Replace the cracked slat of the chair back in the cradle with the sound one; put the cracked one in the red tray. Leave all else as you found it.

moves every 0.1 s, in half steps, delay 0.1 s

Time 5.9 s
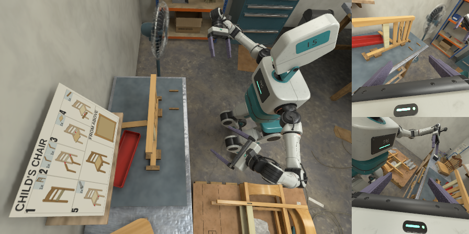C562 R577700462515548413413465466128e616718549 L561704329452553570560462571128e649719287

hold
B502500504
B507500515
B513500529
L499502498 B520501542
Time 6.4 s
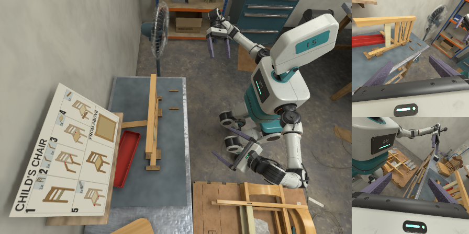C562 R575700460518547414414465463128e613718548 L562704326450553568557462572128e650719286

R499500496 L501500497 B526501554
B530502563
L499502498 B532502569
B533502572
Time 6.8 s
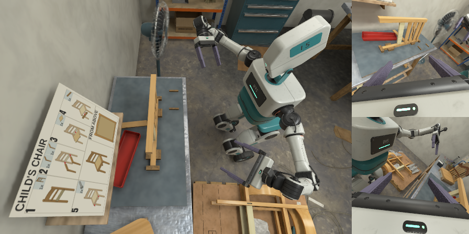C562 R558700440532547418421465449128e583718535 L569704307439553559544462581128e662719283

L502500499 B533502572
B532502568
B529502562
R500500500 B525502553
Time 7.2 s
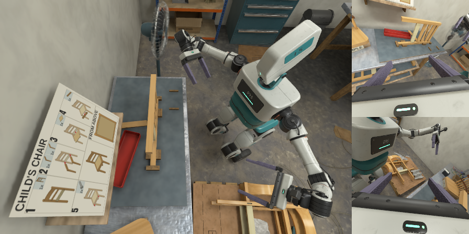C562 R543700413549548427434465433128e547718510 L582704284428553544526461589128e678719281

B519501542
R501500502 L498500501 B513500529
B506500515
R500500504 L497500503 B503500499
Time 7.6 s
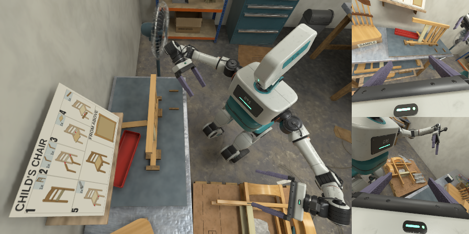C562 R538700397557548433442465426128e527718491 L591704274423553536515461591128e688719282

B507500484
B514500470
L496502500 B521499457
R498500501 B527499446
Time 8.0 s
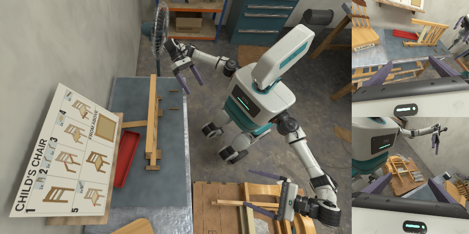C562 R533700401553548430438465430128e528718494 L579704275426553540521462590128e680719278

L496498501 B532498437
B534498431
B535498428
R501500502 B535498428
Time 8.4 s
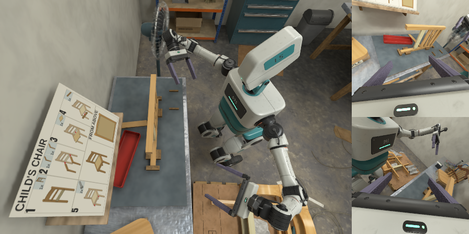C562 R521700416538548421425465443128e534718507 L541704283435554554538461584128e642719267

L500500500 B533498432
B529498439
B525498449
B519499460
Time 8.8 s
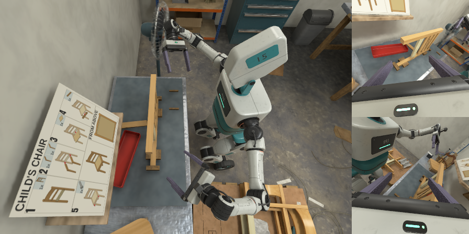C562 R512700433521547415415465460128e543718521 L504704299447554566554461575128e599719263

B513500473
R501500497 L503498497 B506500488
L505498496
R501500497
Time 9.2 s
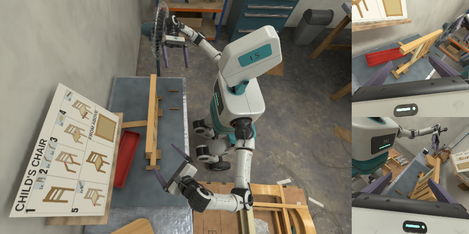C562 R509700439516547413413465465128e547718526 L493704306452554569559461571128e581719264

hold
hold
R487498477504504499460 L500506523497496497460
R475498450509508495460 L502510551493492494460
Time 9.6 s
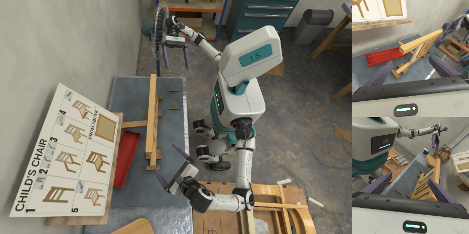C562 R509700438515548414413465465128e547718525 L494704306451554569559462571128e582719264

R464496426514512491460 L502518574490488491460
R455496412516516490500 L503522590490486489460
R450496403516518492460 L504526599490484489462
R449496402516518490464 L504530599490482491500
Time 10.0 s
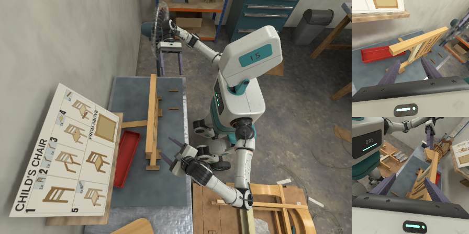C562 R500700421511556418408475471089e535714516 L495708324449563559548464580063e580718264

R451498401514518491500 L504534597488482491500
R451504403513518489500 L503536595488482491500
R450510403511518490500 L503538595489482493500
R449514402509518490500 L502540593489482493500
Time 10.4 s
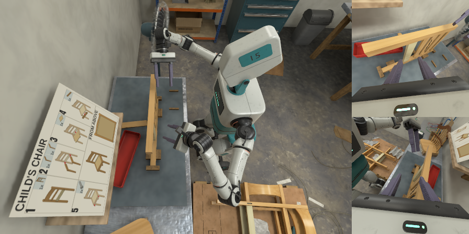C562 R489700400507564424403486480064e523705499 L496716345446571546535469589054e567718268

R451518401509520488500 L502544593487482494500
R452522405506520487500 L503546590487482494500
R457528411505518490500 L503548589488482496500
R463532422504514492500 L502550587486480497500
